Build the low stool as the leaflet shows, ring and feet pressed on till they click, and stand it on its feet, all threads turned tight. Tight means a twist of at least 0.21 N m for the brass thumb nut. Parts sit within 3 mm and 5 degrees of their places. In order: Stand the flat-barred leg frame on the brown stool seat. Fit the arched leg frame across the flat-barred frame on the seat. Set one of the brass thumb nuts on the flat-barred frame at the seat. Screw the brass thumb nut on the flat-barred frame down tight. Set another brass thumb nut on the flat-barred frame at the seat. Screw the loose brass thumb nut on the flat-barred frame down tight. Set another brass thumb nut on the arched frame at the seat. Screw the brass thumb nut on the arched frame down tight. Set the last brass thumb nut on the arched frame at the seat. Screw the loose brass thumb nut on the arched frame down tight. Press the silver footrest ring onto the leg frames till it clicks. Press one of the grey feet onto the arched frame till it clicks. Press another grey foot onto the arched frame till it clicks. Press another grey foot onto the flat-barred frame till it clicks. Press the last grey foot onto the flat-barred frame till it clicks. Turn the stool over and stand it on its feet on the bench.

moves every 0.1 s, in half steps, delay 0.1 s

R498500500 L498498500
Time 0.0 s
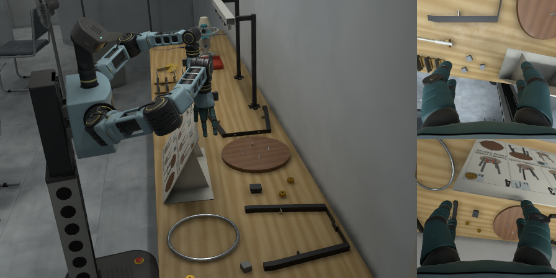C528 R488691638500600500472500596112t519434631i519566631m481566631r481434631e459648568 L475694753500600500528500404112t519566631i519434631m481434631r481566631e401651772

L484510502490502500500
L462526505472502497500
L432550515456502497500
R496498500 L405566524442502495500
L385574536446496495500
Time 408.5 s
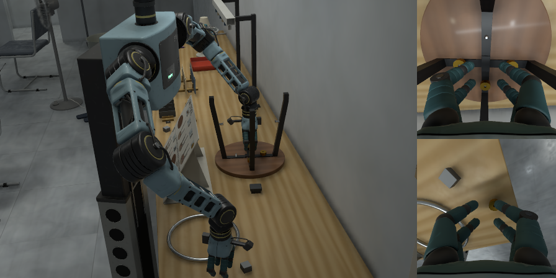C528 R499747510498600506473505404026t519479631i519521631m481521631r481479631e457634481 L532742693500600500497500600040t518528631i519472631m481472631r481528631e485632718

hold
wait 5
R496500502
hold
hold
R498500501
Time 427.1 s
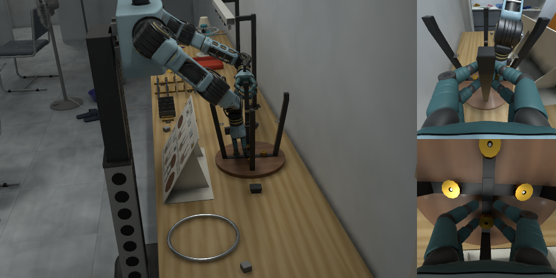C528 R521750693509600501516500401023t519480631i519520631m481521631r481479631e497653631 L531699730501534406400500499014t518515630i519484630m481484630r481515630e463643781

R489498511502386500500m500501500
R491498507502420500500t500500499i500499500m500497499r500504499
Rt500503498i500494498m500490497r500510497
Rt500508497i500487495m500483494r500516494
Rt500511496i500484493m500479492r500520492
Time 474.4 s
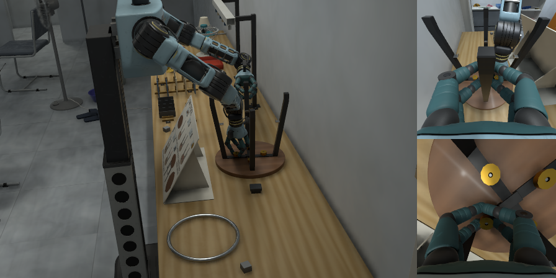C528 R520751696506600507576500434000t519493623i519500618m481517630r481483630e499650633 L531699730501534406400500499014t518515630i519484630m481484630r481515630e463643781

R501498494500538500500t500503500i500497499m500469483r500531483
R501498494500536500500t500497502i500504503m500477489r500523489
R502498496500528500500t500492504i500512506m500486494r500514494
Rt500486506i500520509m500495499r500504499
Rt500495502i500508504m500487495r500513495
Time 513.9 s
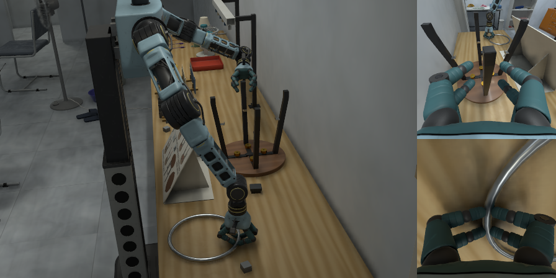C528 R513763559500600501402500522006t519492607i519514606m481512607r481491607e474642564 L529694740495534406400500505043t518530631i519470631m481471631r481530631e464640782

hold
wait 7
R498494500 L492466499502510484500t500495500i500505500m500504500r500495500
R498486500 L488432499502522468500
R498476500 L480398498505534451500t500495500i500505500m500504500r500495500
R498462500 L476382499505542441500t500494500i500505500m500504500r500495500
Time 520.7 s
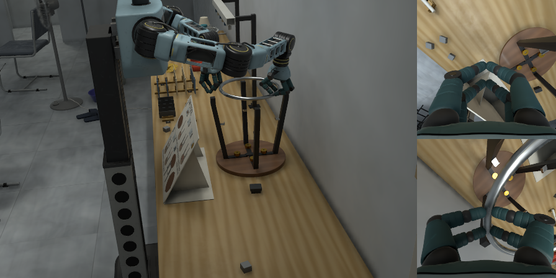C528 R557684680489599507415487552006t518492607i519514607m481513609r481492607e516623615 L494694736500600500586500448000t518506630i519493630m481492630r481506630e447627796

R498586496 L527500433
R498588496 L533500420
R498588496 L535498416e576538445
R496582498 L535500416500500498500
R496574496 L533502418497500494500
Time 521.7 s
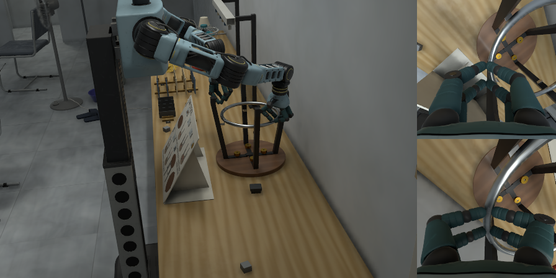C528 R557711680491599508415488552006t518492607i519514607m481513609r481492607e512634621 L505698712511599493584487448000t518506630i519493630m481492630r481506630e464639783

hold
L500500498
hold
hold
hold
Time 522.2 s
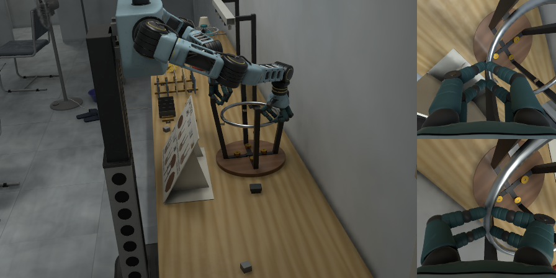C528 R557711680491599508415488552006t518492607i519514607m481513609r481492607e512634621 L505698712514599491584483449000t518506630i519493630m481492630r481506630e462640784

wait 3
R496496500
hold
hold
R498496498t500514488m500477458r500522481
hold
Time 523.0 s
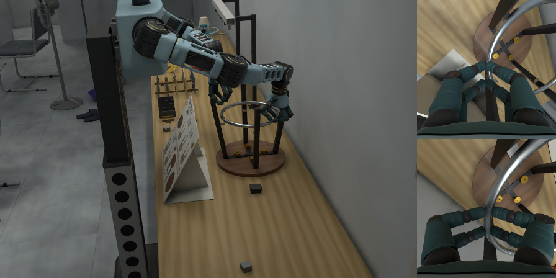C528 R557711680491599508415488552006t518492607i519514607m481513609r481492607e512634621 L505698712514599491584483449000t518506630i519493630m481492630r481506630e462640784

hold
R498506498498500502500 L500512498
R500514500496500500500 L502526498
R500520500 L506538497
R500520500 L506544495
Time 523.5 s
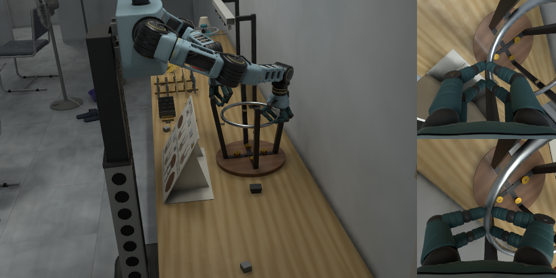C528 R557712680491599507415489552006t518492607i519514607m481512609r481492607e512634623 L505701712514599491584483449000t518506630i519493630m481492630r481506630e462640784

R498518498 L506540495
R496514498 L504534496500500498500
R496508496 L502524496
L502518498
L500512498
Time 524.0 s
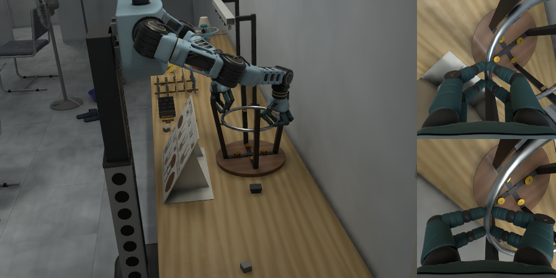C528 R558716680492599506415490552006t518492607i519514607m481512609r481492607e511635626 L507708711515598491584483449000t518506630i519493630m481492630r481505630e461643782

R498498498
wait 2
Rt500514488m500478457r500522481
hold
R498500498 L500504498
R500506500 L500508498
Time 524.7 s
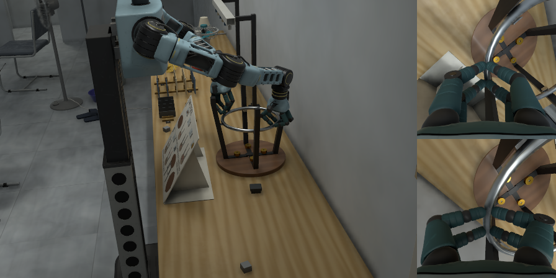C528 R558716680492600505415490552006t518492607i519514607m481512609r481492607e511636626 L507709711515598490584482449000t518506630i519493630m481492630r481505630e461643782

R502508500 L502510498
R502510500 L500512498r500498500
R502512500
L500512500t500496498i500507497m500507497r500495498
Lt500490496i500514494m500514494r500488495
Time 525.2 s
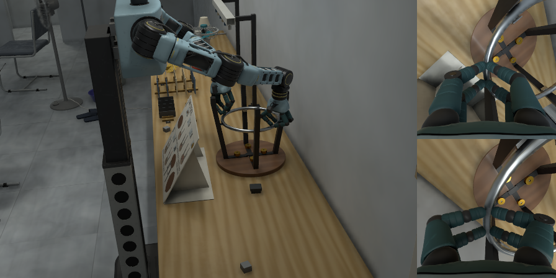C528 R558717680492600506415490552006t518492607i519514607m481512608r481492607e510636628 L507709711515598490584482449000t518506630i519493630m481492630r481504629e462643782

R502512498 L500514500t500487494i500519490m500519490r500484492
Lt500489496i500513494m500513494r500489496
R502514498 Lt500493498i500508497m500507497r500494499
hold
Rr500522482 Lt500492498m500508497
hold
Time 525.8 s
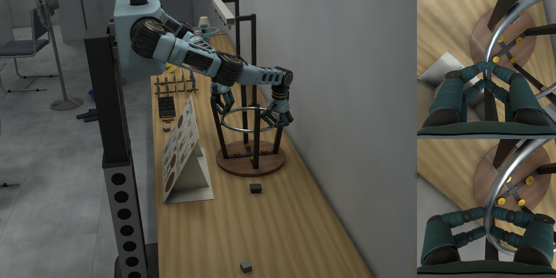C528 R558717680492600506415490552006t518492607i519514607m481512608r481492607e510636629 L507709711516598490584481449000t518505631i519493631m481492630r481504629e462643782

Rt500515483i500477474m500475469r500523472 Li500510497m500509497
Li500510496
hold
R502512498500500502500
R500508498 L500508502
R498502498 L500504502
hold
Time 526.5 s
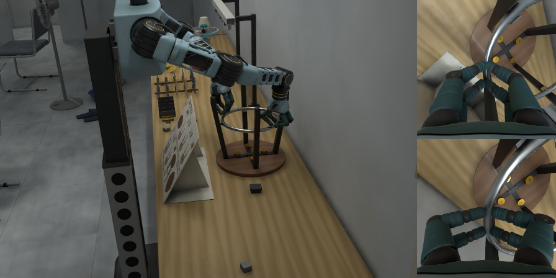C528 R557717681491599506415489552006t518492607i519514607m481512608r481492607e510636629 L507709711516598490584481448000t518504631i519493631m481492631r481504629e462643782

L500504500
Lr500494498
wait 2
L500504502
R500502498 L502504502
R500502500 L502502504
R500502502 L503502506
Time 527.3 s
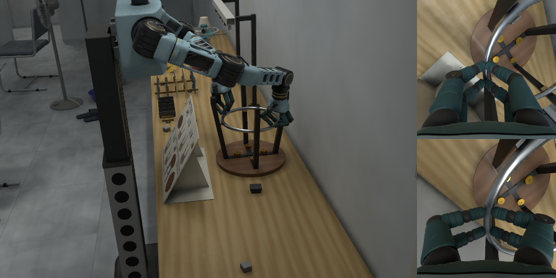C528 R558717681491599507415489552006t518492607i519514607m481512608r481492607e510636627 L507708711515598491584482448000t518504631i519493631m481492631r481503630e462643782

R498502502 L501504506
R496502502 L496504504
R494502501
R492502499 L494502501
R492502497 L494502499
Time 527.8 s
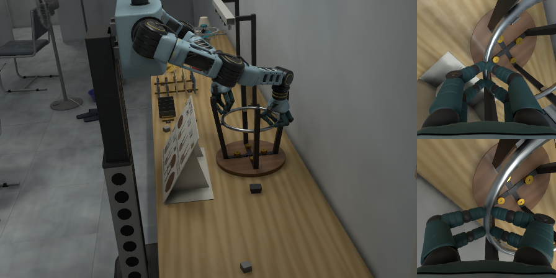C528 R558717681491599507415489552006t518492607i519514607m481512608r481492607e510636628 L507708711515598491584482448000t518504632i519493631m481492631r481504630e461643782

R493502495 L494504497
R495500492 L495504494
R499500492 L499502494
R501500492 L504500496t500492497
R503502494 L504502498
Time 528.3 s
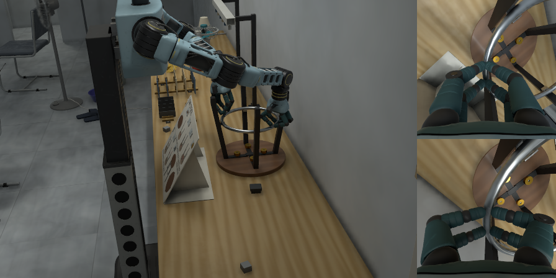C528 R557717680492599507415489552006t518492607i519514607m481512608r481492607e510636626 L507709711515598491584482448000t519504632i519493631m481492631r481504630e462643782

R504500498 L504502500
R504502500 L504502502
L502502504
R500500498 L498504502t500495498i500508497m500506498r500496499
R498500498 Lt500496498i500507497m500505498r500497499
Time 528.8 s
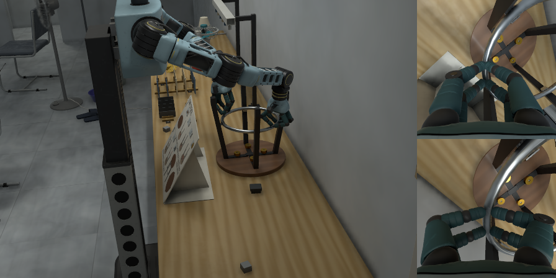C528 R558717680492599507415489552006t518492607i519514607m481512608r481492607e510636627 L508709711515598491584482448000t518504632i519492632m481492631r481504630e462643781

hold
Li500506497
Lt500494497i500509496m500508496r500494497
L498502500t500495497
Li500509496
R498502498 Lt500497498i500505497m500504498r500497498
R500506498 L500506500t500494497i500509496m500507496r500494497
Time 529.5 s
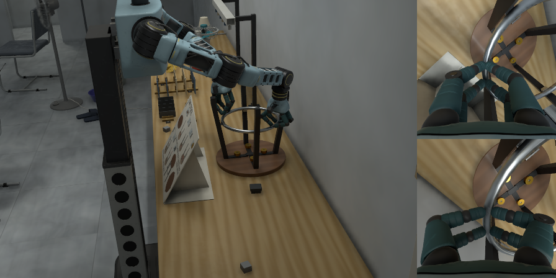C528 R558717681492599507415489552006t518492607i519514607m481512608r481492607e510636627 L508709711515598491584482448000t518504631i519492631m481492631r481504630e462643781

R502508500 L500510498m500508496
R502510500 L502512498i500510496
L500512500t500493498
R502512498 L500512500
L500514502r500494498
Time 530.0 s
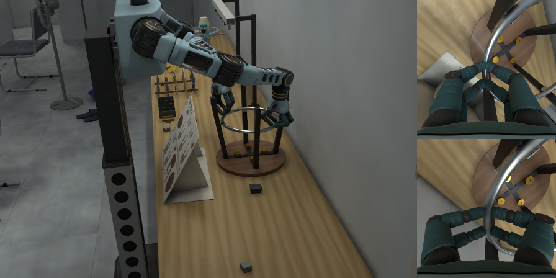C528 R558717681492599507415489551006t518492607i519513607m481512608r481492607e510636629 L508709711516598491584482448000t518504631i519492631m481492631r481504630e462644781

R500512498 Li500511496m500509497r500493498
L500514502
R502514498
L502516502t500493497
hold
hold
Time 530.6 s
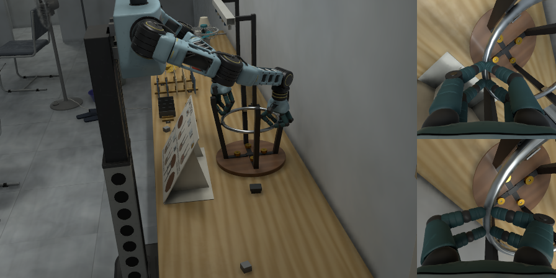C528 R558717681492599507415489551006t518492607i519513607m481512608r481492607e510636629 L507709710516598491584481448000t518504631i519492631m481493631r481504630e462644781

hold
R500516498 L500516502
R496516498 L496518500
R492518499 L492520501
R488520497 L488520499
R486520498 L486520500
hold
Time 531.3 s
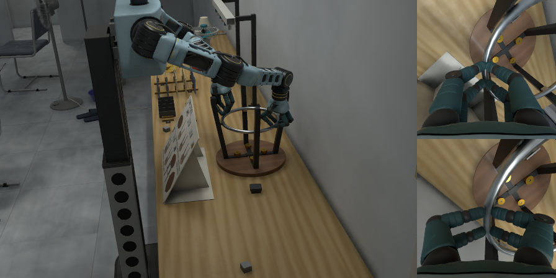C528 R558717681492599507415489551006t518491607i519513607m481512608r481492607e510636628 L507709710517598491584481449000t518504631i519492631m481493631r481505630e462644781

hold
R488518497
R490518497 L492520499
R496518498 L498518500
R502518500 L504520500
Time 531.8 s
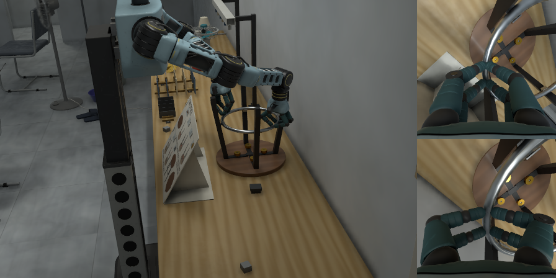C528 R557717681492599507415489551006t518491606i519513606m481512608r481491606e510636627 L507709711517598490584480449000t518505631i519493631m481493631r481505630e461644782

R508518499 L508520501
R514518500 L514520502
R518518500 L518520502
R520520502 L521520504
hold
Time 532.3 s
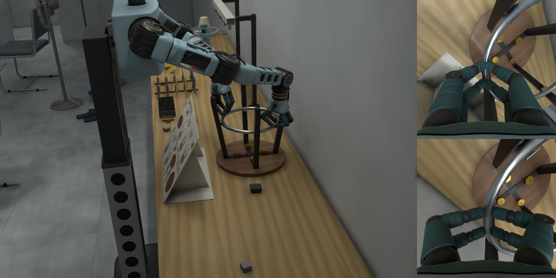C528 R558717681492599507415489551006t518491606i519513606m481512608r481492606e509636632 L507709710516598491584481449000t518504631i519492632m481493631r481504630e462644781

L519522504
R516520500
R512520499 L513524505
R508522499 L509524505
R504522498 L504524504
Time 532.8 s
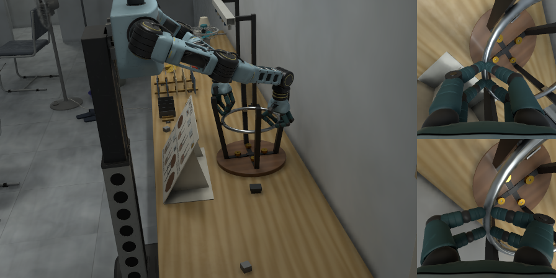C528 R558717681492599507415490551006t518491606i519513606m481513608r481492606e509635635 L508709710516598491584481448000t518503631i519491632m481493631r481505630e463644780

R500522498 L500524504
R498522498 L498524504
L498522504
hold
L500522504
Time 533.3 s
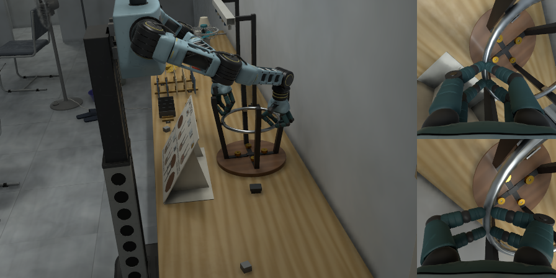C528 R558717681492599507415490551006t518491606i519513606m481512608r481492606e510636631 L508709710517598491584481448000t518504631i519492632m481493631r481505631e462644781

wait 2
R500514498 L500516504
R498508496 L500510504
R498504496 L502504504
R498500496496502500500t500512489i500481482m500479479r500519481 L500500502
Rt500505497i500493495m500491494r500507495 L500500502t501498499i500507497m500504498r500497498
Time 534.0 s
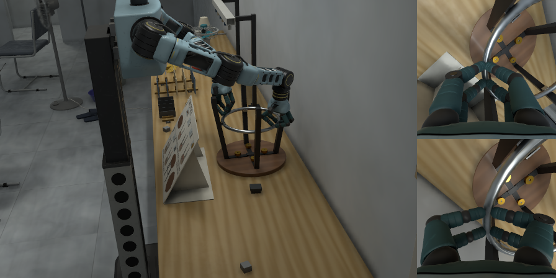C528 R558717681492599507415489551006t518491606i519513606m481513608r481492606e510636629 L508709710516598491584482448000t518504631i519492632m481493631r481505631e462644781

Rt500499500i500501500m500501500r500499500 Lt501506500i500498499m500497499r500505500
Rt500497500i500503500m500503500r500497500 Lt501511500i500492499m500492500r500510500
Rt500495500i500505500m500505500r500495500 Lt500511500i500492500m500492500r500510501
Rt500488501i500510501m500510500r500487501 Lt500507500
Rt500489502i500511502m500510501r500488502 Lr500504500
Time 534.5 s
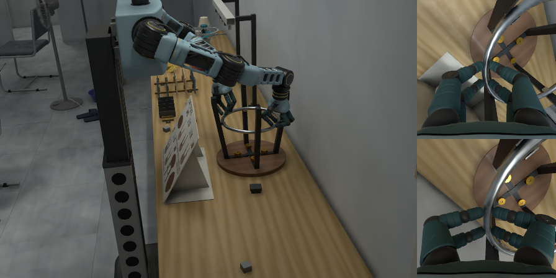C528 R558717681492600505415490552011t518489606i519516607m481516608r481489606e510636628 L508709711515598491584482449010t519513631i519487631m481487631r481512631e462644781

Ri500507502m500507501r500492502
R496496498i500500502m500501501 L496498500
R498482496i500498501r500499501 L494484501
R500466496t500500501 L492468503
R501454494m500499500 L492454503
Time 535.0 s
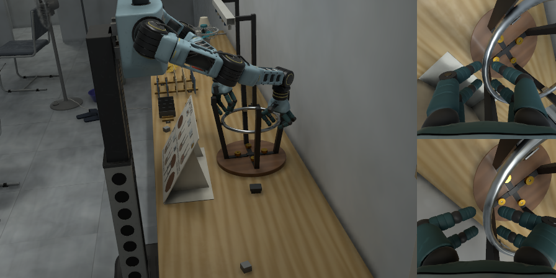C528 R558717681492600505415490552029t518478608i519523609m481523609r481479608e510635628 L508709711515598491584482449015t519516631i519485631m481484631r481516631e462644781

R499450494m500499500 L490452503
R500462496 L492464501
R498478496
hold
hold
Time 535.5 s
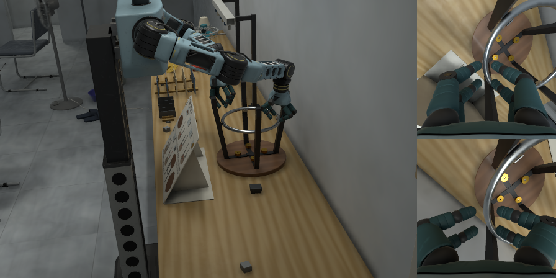C528 R559709680492600505415490552028t518478609i519522609m481522609r481478609e512633624 L507701712515598491584482449015t519516631i519485631m481484631r481516631e462641783

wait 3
R498500498
hold
hold
R498500498
hold
hold
Rt500498503i500502503m500502503r500498503
Rt500489513i500511513m500511513r500489513
Rt500475520i500527521m500527521r500473521
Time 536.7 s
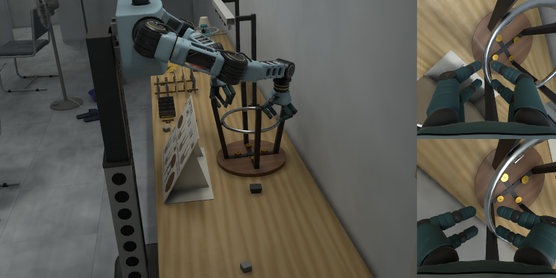C528 R559709680491600505415490552029t518478610i519522609m481522609r481478609e512632624 L507701712515598491584482449015t519516631i519485631m481484631r481516631e462641783

Rt500463518i500535519m500536519r500464520
Rt500468509i500533511m500533511r500467511 L498498498
Ri500522503m500522503r500477503
Rt500492500
hold
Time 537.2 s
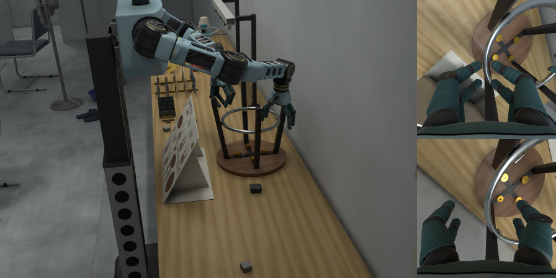C528 R559709680491600505415490552109t519437631i519562632m481562632r481439631e512633624 L507701712515598491584482449015t519516631i519485631m481484631r481516631e462641783

Rt500499500r500499500
R490482503 L497502508500498504500t500506500i500493500m500494500r500506500
R475452509 L497504527497494512500
R465412508 L486506556495492525500
R460378500 L468508588492492533500
